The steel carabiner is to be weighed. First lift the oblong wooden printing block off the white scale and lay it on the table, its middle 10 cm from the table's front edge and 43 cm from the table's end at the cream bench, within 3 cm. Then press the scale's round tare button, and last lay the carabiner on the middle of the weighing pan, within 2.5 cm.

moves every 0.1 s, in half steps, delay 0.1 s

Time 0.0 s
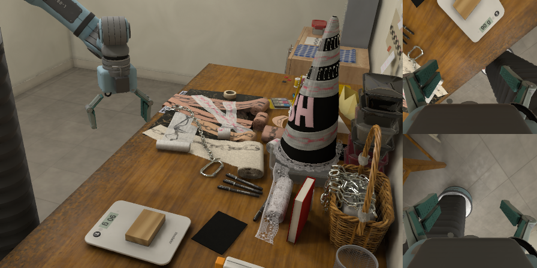C529 R332640384500600500410500456120e306588438 L455615474500600500410500457120e436579528

hold
L492498498498504499500
L479496494494512498500
L476494483491522495500
L484494469489530495500
L503494451489534493500
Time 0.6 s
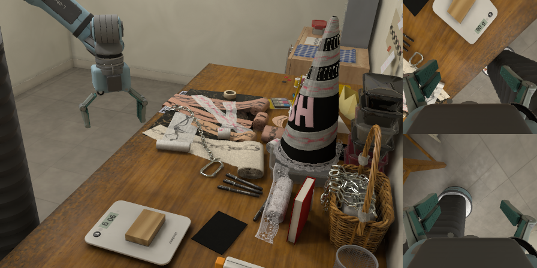C529 R332640384500600500410500456120e306588438 L451614471502600494405500470120e435581527

L522494440490536491500
L540494430492536490500
L548496428497536489500
L552496429503538490500
L551494433508536494500
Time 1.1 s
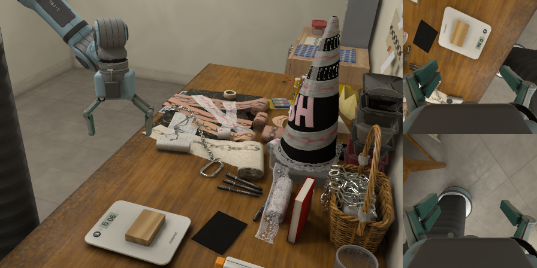C529 R332640384500600500410500456120e306588438 L461613454505599489400506502120e432581509

L551494435513534499500
L550494437514534502500
L544496445514532504500
L534496457510524503500
L519496474504514499500
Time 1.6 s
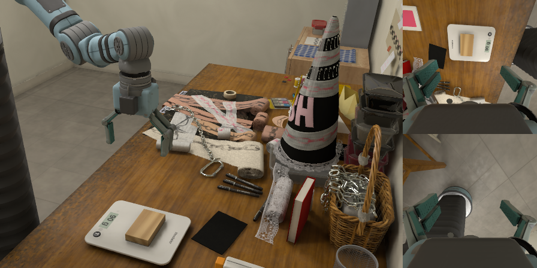C529 R332640384500600500410500456120e306588438 L472613440498600500405498530120e433565484

L509496490
hold
hold
hold
R500504500 L501504498
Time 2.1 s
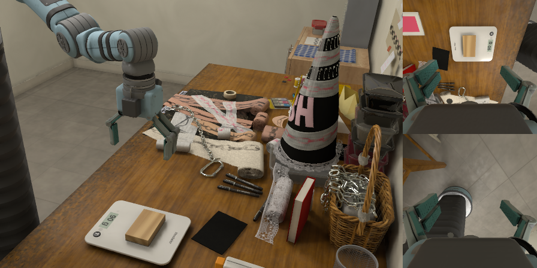C529 R332640384500600500410500456120e306588438 L473612438500600500405500533120e433563482

R500514500e500514500 L501514498e500512500
R500526500e500528500 L500526500e500528500
R499540502e500544500 L499540502e500544500
R500548500e500548500 L500550500e500546500
R500554500e500548500 L500554500e500548500
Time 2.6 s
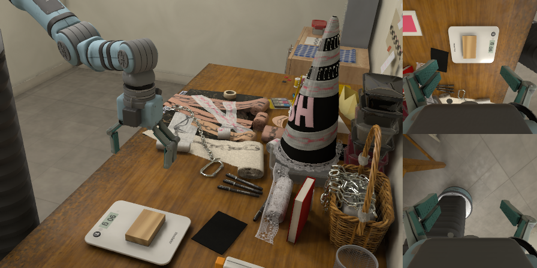C529 R332647384500600500410500456120e306593438 L473619438500600500405500533120e433568482

R501550498e500546500 L500550500e500546500
R500546500e500546500 L500544500e500546500
R500542500e500546500 L500542500e500544500
R499542502e500546500 L500542500e500544500
R500542500e500546500 L500542500e500544500
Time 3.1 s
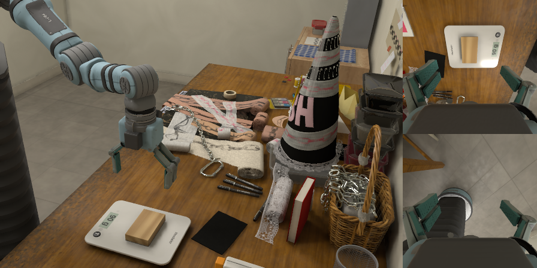C529 R332661384500600500410500456120e306607438 L473633438500600500405500533120e433582482

R500546500e500546500 L500544500e500544500
R500544500e500544500 L500542500e500544500
R498540499e500542500 L500540500e500542500
R498540499e500542500 L500542500e500542500
R500540500e500542500 L499540502e500542500
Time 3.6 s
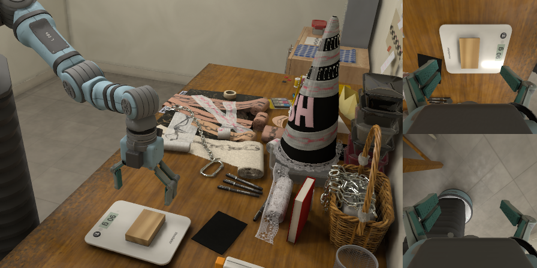C529 R332672384500600500410500456120e306619438 L473644438500600500405500532120e433594482

R500538500e500542500 L498538501e500542500
R500526500e500540500 L500526500e501538498
R500514500 L500514500
hold
hold
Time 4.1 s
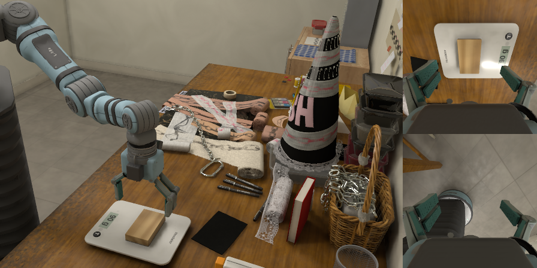C529 R332678384500600500410500456120e306627438 L473650438500600500405500533120e433601482

hold
hold
L500518500500502500480
L500536500
L500554500
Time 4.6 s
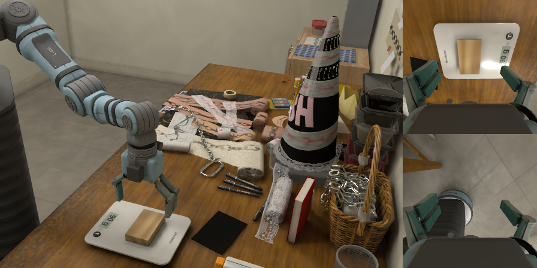C529 R332678384500600500410500456120e306626438 L473653438500600500406500533112e433601482

L500562500
L500556500
L500538500
L500518500
hold
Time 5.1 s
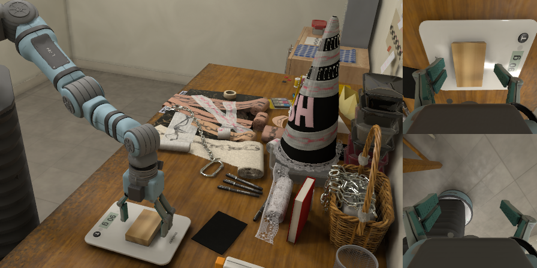C529 R332678384500600500410500456120e306626438 L473665438499600500406499533100e432601481

hold
L500500500500500500460
L500500500500500500460
L500500500500500500460
L500500500500500500460
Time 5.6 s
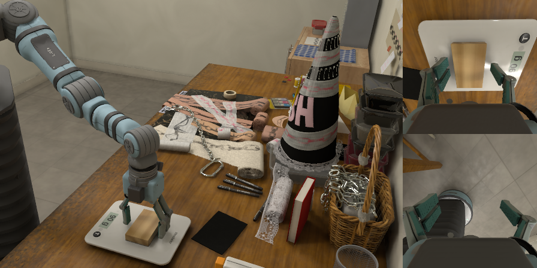C529 R332678384500600500410500456120e306626438 L473665438500600500406500533078e432602481

L500500500500500500460
L500500500500500500490
L500498500500500500490
L500484500500500500490
L500470500
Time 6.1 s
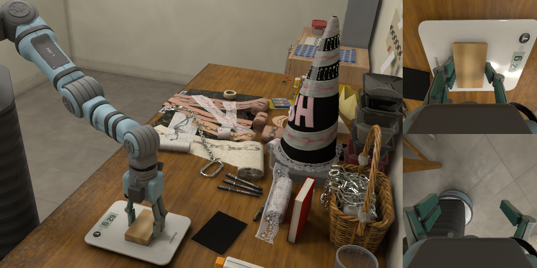C529 R332678384500600500410500456120e306626438 L473665438500600500406500533059e432601481

L499462502
L499462502
L500476500
hold
hold
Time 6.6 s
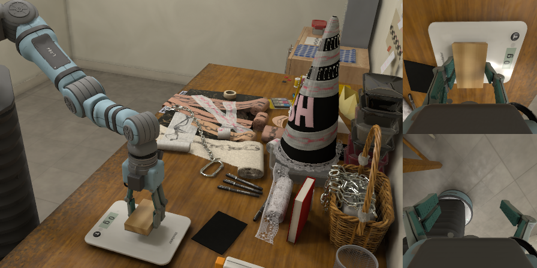C529 R332678384500600500410500456120e306626438 L473657438500600500406500533059e432601482

hold
L492502512
L484504529
L471506554498500499500
L461508576498500499500
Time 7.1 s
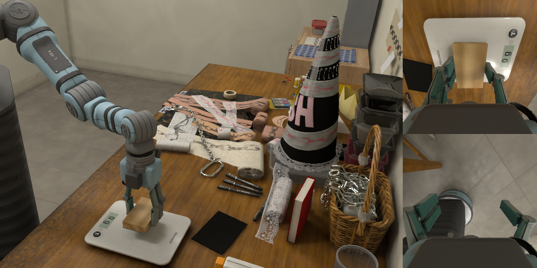C529 R332678384500600500410500456120e306626438 L471657442501600499406501533059e432606485

L453508591498500499500
L449508596
L447504598501500504500
L447504596
L450508594
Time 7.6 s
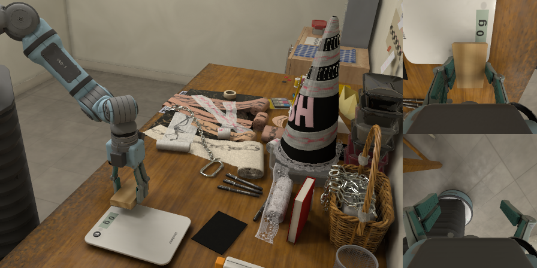C529 R332678384500600500410500456120e306626438 L458659467503600497406504533059e432621520

L449514596505500505500
L453524591
L455532583505500505500
L467532560505500505500
L480528536
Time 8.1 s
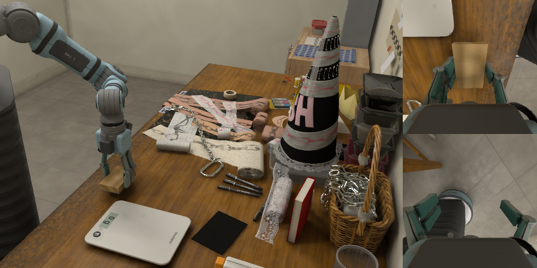C529 R332678384500600500410500456120e306626438 L447664487501600499406502533059e434615544

L491524516
L496520507
L498512501
L500506500500500500529
L500500500
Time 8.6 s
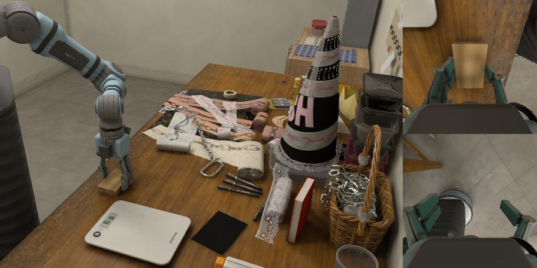C529 R332678384500600500410500456120e306626438 L445669490500600500406500533063e432615549

hold
hold
hold
hold
L500484500
L501464496
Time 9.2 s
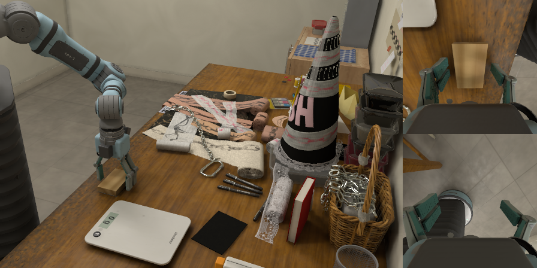C529 R332678384500600500410500456120e306626438 L445669490500600500406500533088e432615549

L499448473495502503500
L496444445488502505460
L494460415483504508460
L494478393479506509460
L492490382477506508460
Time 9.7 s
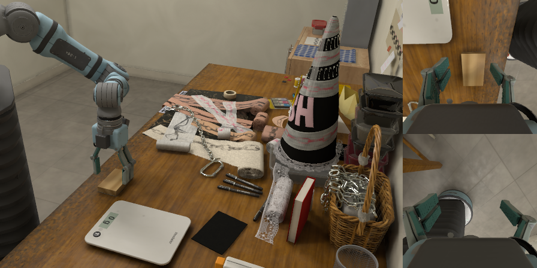C529 R332678384500600500410500456120e306626438 L445658480497600493406499535079e436614541

L494494378475506508460
L492498382475506508460
L491500380475506510478
L492504384475504508500
L492508390475504508500
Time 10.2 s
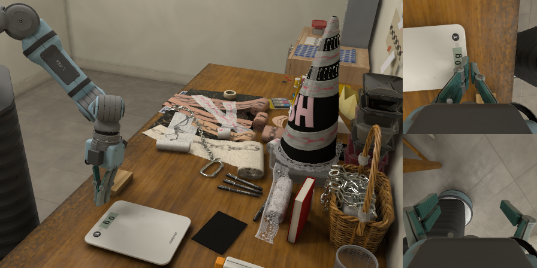C529 R332678384500600500410500456120e306626438 L443657447486595473409498541000e426624511

L494510415480504505500
L496508445485502502500
L497504472
hold
hold
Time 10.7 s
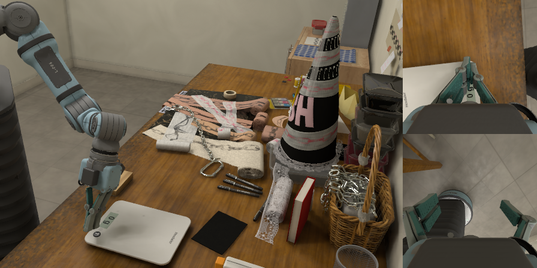C529 R332678384500600500410500456120e306626438 L442659431481591463410499543000e424624503

hold
L500510500
L501520502
L499524502
L499520502
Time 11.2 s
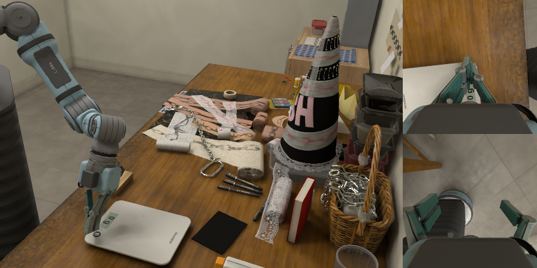C529 R332678384500600500410500456120e306626438 L442662431482591462410500543000e423625503

L499518502
L500516500
L500510500
hold
hold
